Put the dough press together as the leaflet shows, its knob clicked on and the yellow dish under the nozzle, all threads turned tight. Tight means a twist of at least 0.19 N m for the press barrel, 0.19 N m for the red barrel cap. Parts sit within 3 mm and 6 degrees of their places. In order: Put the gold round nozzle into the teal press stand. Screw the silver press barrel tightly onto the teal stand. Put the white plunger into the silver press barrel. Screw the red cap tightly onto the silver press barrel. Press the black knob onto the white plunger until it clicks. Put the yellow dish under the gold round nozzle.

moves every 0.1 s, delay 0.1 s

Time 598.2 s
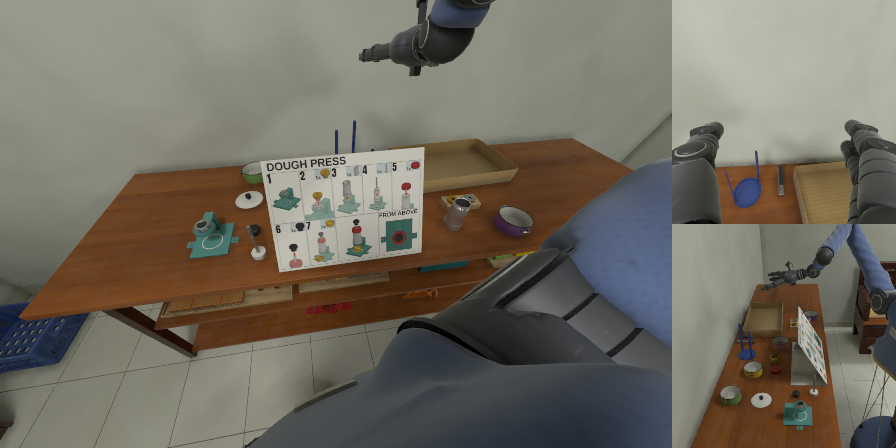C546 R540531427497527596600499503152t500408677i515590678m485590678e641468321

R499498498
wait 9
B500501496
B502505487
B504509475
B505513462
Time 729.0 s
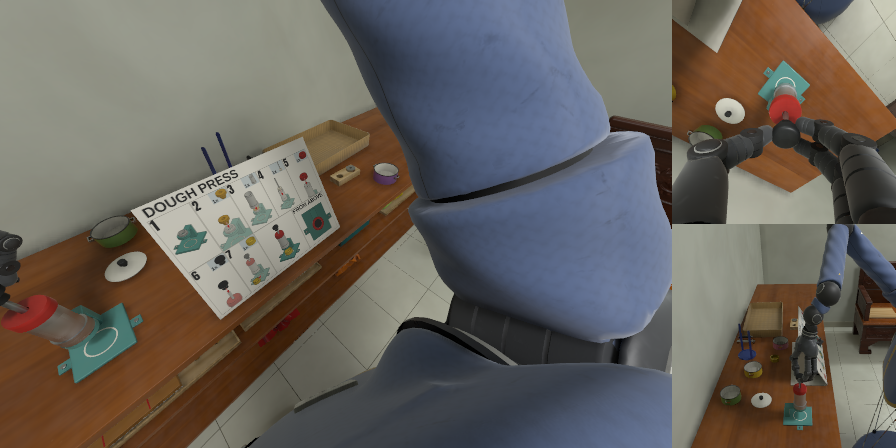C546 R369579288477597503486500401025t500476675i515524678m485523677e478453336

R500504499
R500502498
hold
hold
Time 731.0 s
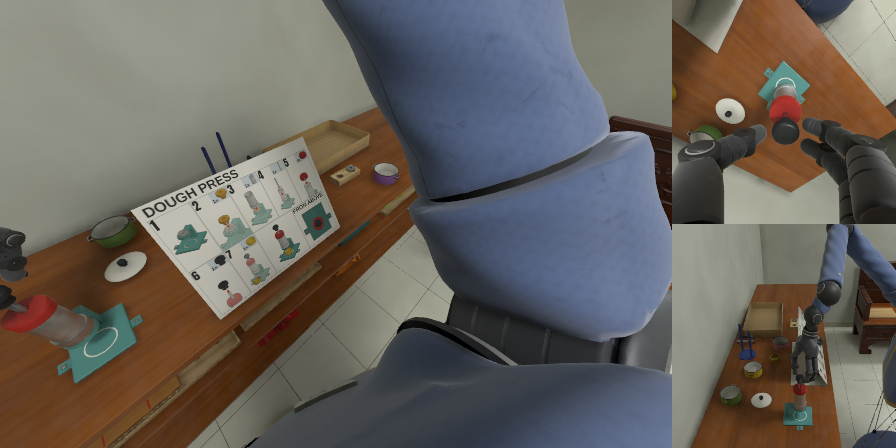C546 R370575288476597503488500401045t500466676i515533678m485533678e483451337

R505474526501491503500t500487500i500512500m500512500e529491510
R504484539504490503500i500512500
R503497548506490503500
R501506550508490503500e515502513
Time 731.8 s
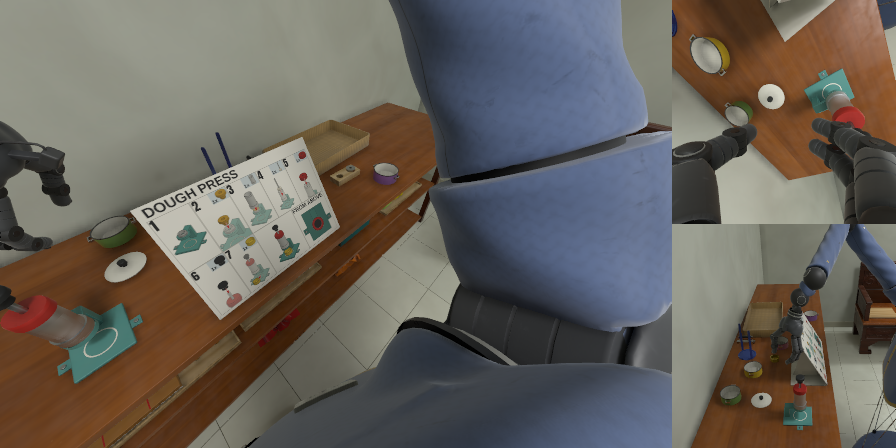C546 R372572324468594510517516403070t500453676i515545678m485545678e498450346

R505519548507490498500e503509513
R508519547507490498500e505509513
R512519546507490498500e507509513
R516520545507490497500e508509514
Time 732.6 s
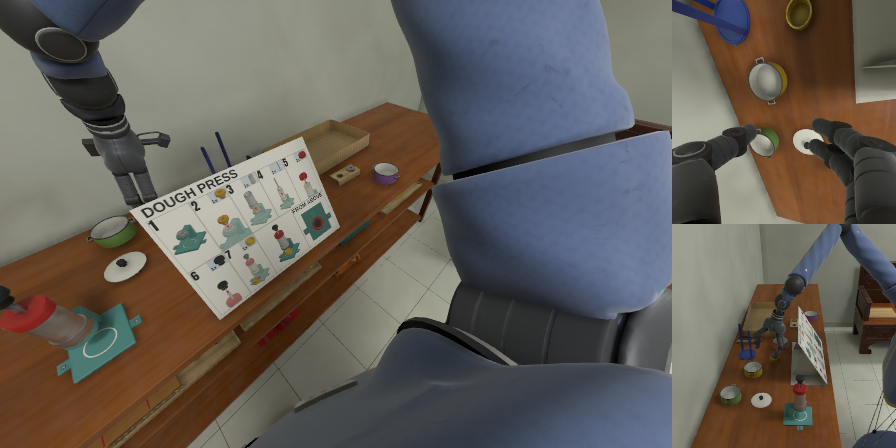C546 R384590366471594518548531418070t500453676i515545678m485545678e507457358

R531519537505489496500e528531539
R533518536502489496500e530527533
R533518533497489496500e534531533
R531518530492489496500e537537536
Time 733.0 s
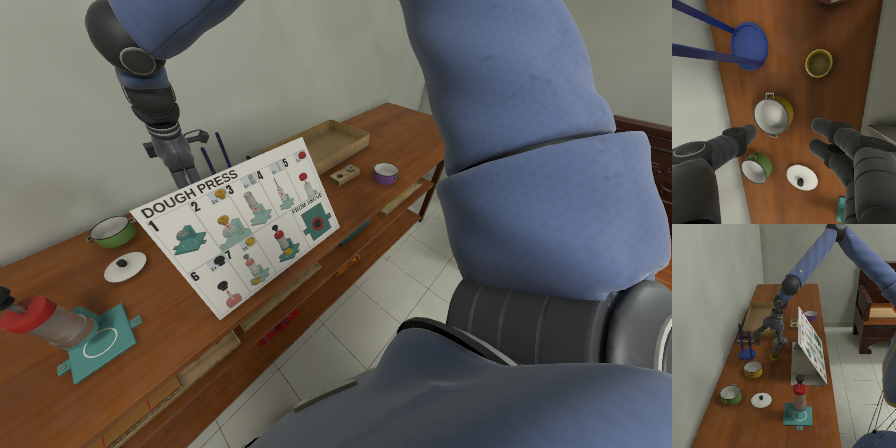C546 R398599382473595517563530429070t500453676i515545678m485545678e521469373

R527517527488490497500e534539533
R523515523485491498500e529543531
R520514519484491498500e523540526
R517513516484492499500e516532519
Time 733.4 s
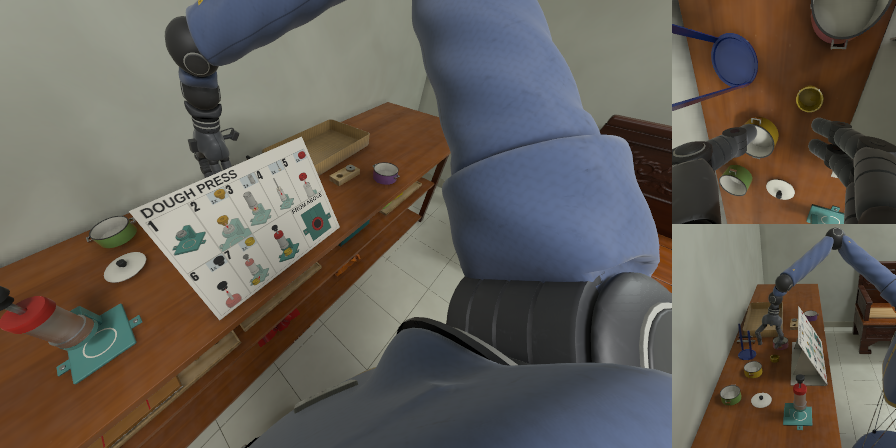C546 R409607393476597494575514435070t500453676i515546678m485545678e534486386

R514513513484493500500e508527514
R513514510484493500500e502525512
R511516508483494501500
R510517506483494502500
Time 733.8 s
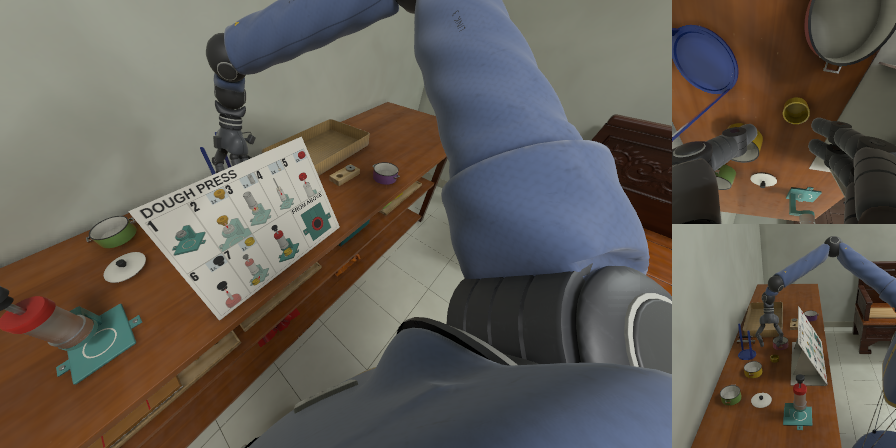C546 R416613398478592467582499443070t500453676i515546678m485545678e537497391

R506517502484494502500
R502515497485495502500
R500511495489497501500
R500506496494498500500
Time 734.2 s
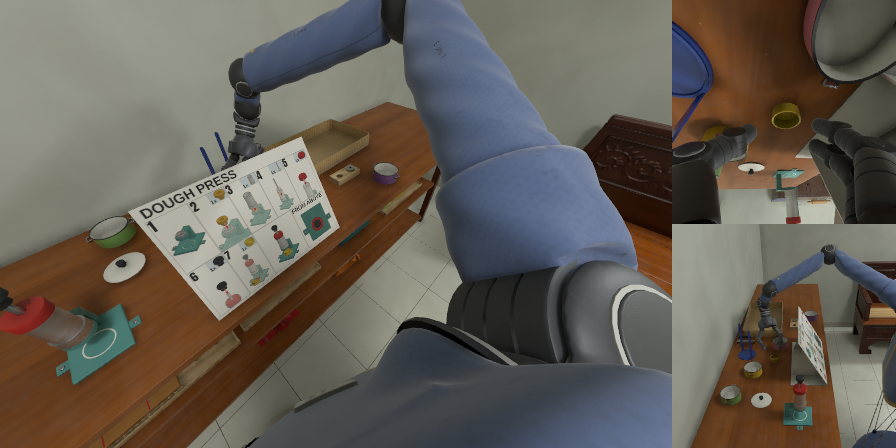C546 R418620398479581445586489451070t500453676i515546678m485545678e534508395

hold
R499499498499500500500
hold
R500499499
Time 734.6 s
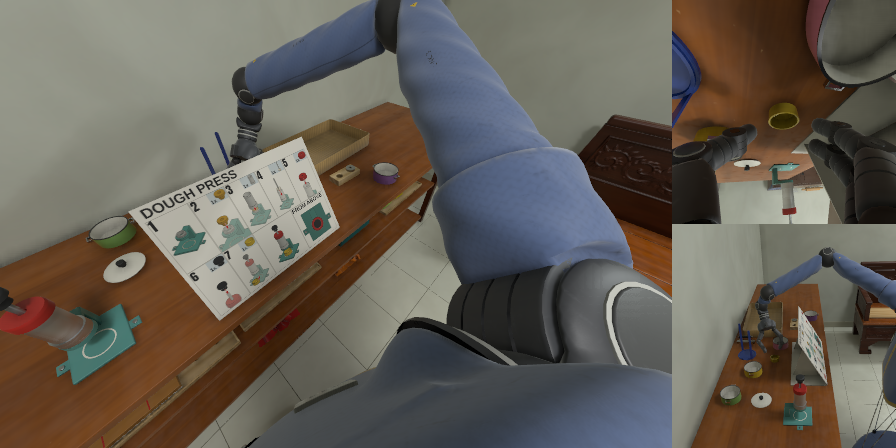C546 R418621398480578441587487452070t500453676i515546678m485545678e533509395

R500500498t500504500i500496500m500497500
R497505492t500503500i500498500m500498500
R494512486i500497500m500497500
R493517483t500503500i500498500m500498500
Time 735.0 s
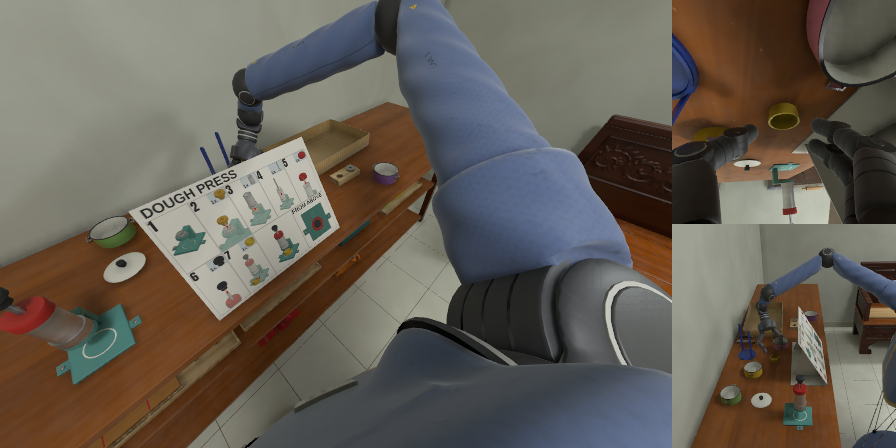C546 R417623396480578441587487452066t500455676i515544678m485543678e532511396

R494518483t500507500i500495500m500495500
R496513487t500502500i500499500m500499500
R498508491t500499500
R498503495i500501500
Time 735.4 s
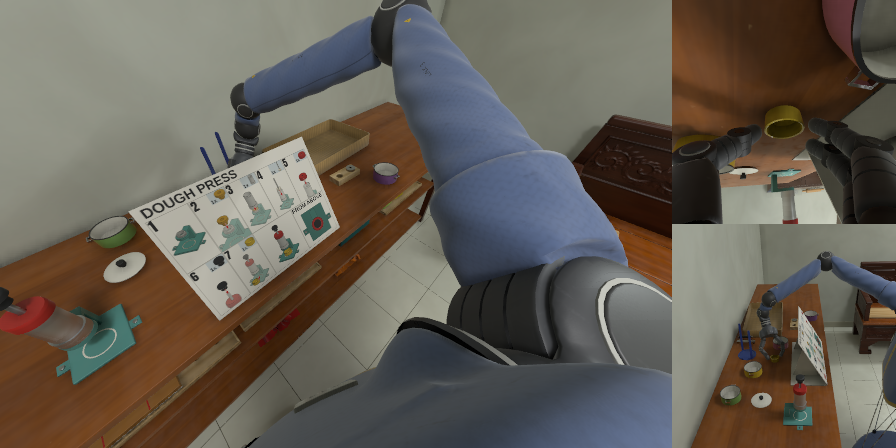C546 R415630390480578441587486452058t500460676i515541678m485540678e532515397

R499500498
hold
Rt500504500i500496500m500496500
Rt500505500i500495500
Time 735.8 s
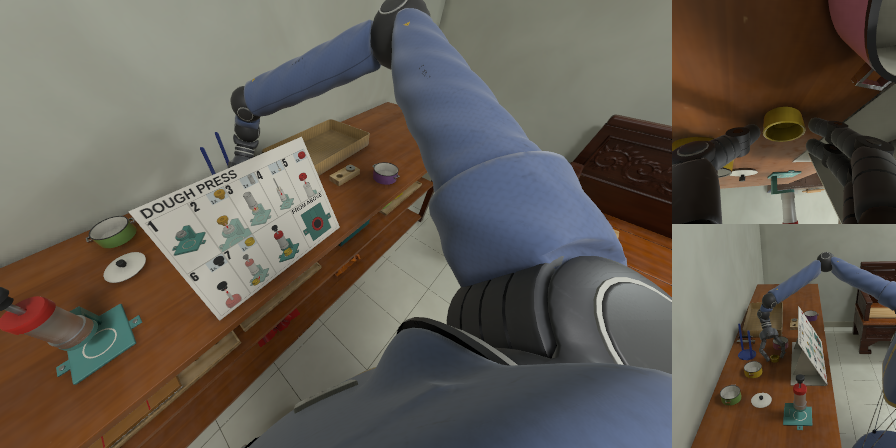C546 R415631389480578441587487452061t500458676i515541678m485541678e532516397

Rm500496500
Rt500505500i500495500m500496500
Rt500505500i500495500m500496500
Rm500496500
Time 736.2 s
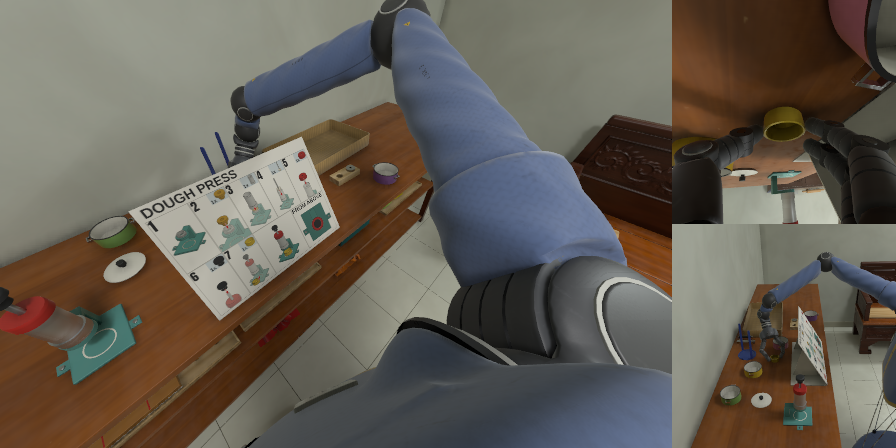C546 R415631389480578441587487452051t500463676i515536678m485537678e532516397

Rt500501500i500499500m500499500
Rt500505499i500496499m500498500
Rt500508498i500493498m500495499
Rt500509498i500492498
Rt500510498i500490498m500494499
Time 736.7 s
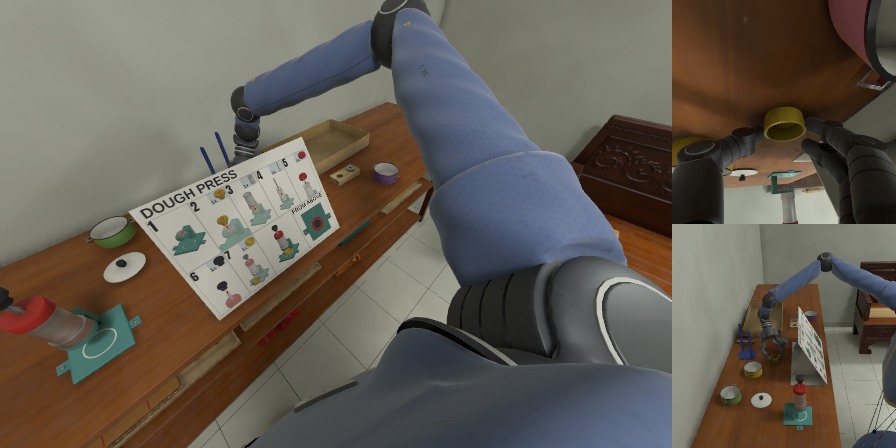C546 R415631389480578441587487452047t500465676i515535678m485533678e532516397

Ri500489498
hold
Rt500507499i500490499
Rt500505499i500492499m500501500
R500497499t500503500i500493499m500503501
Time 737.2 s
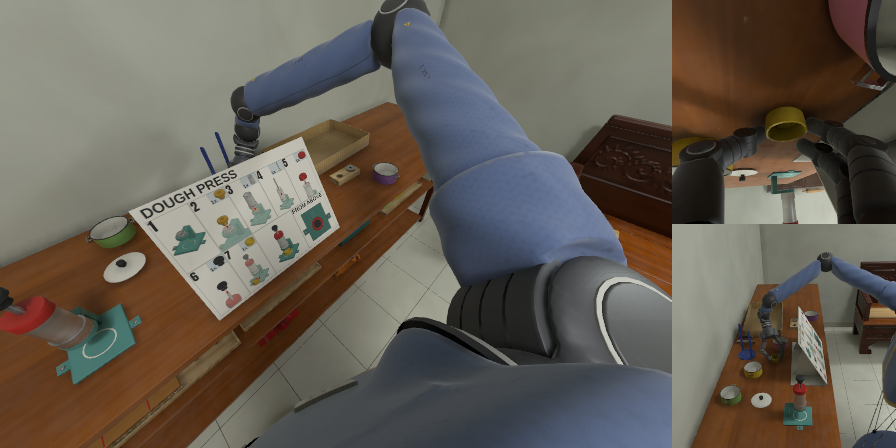C546 R415631389480578441587487452043t500467676i515536678m485528677e532516397

R499490498501501500500t500502500i500494499m500504501
R497481495501502500500t500501500
R490472487500506500500i500495499m500503500
R483467478500509500500t500501499
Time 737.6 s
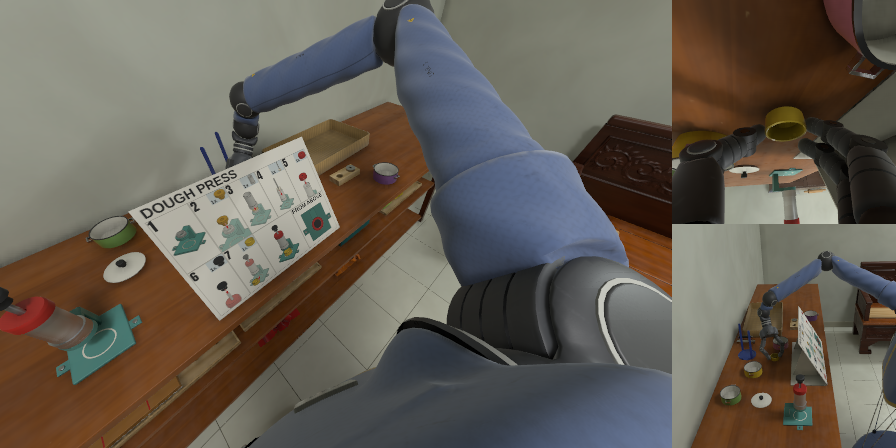C546 R414627389479579442586487451045t500466677i515536679m485531678e533514397

R478464473500511500500i500496499e511497500
R475462470500512500500t500504499i500494499m500499500e509498500
R473462468500512501500t500507499i500492499m500497500e507499500
R473464468499512501500t500511498i500490498m500494499e504499500
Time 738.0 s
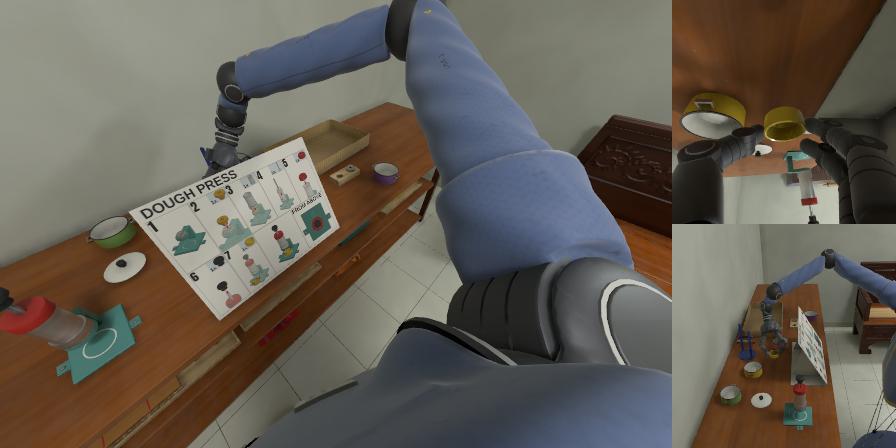C546 R405613378470579447577487438047t500465677i515535678m485532677e538512397

R474464467499512500500
R475464465499512500500t500508498m500497499
R475465464500512501500t500505499i500492499m500501501
R476466464500512501500t500503499i500493499m500503501
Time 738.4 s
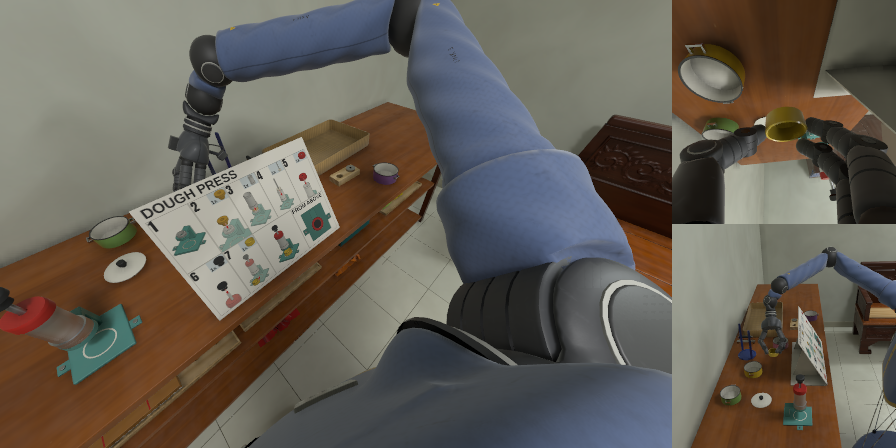C546 R392595363460579454562487423042t500467677i515536678m485527677e538509396

R476467462500512501500t500502499i500494499m500504501e490491496
R477467461499512500500e487489495
R479468459499512500500t500502499i500495499e486488494
R481471457500512501500e485486493
